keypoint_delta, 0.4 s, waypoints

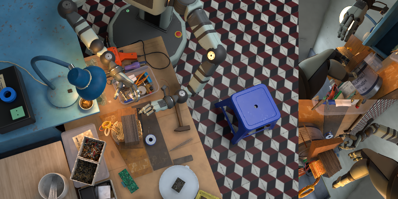R -52 1468 441, -1 1 -100, 94 35 -1, 81, tips 13 -10 103, 18 89 104, 3 90 105, -11 90 102. L 27 1565 403, -77 49 -40, 44 87 23, 24, tips 12 -14 104, 13 -66 106, 5 -37 63, -9 -33 55. Camera 1682, 4 96 29, 100 -4 0

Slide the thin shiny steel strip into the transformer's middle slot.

R500500500500500500500500500t500500500 L499501506499498499503506501t500500500i500504499m501500500r500500500
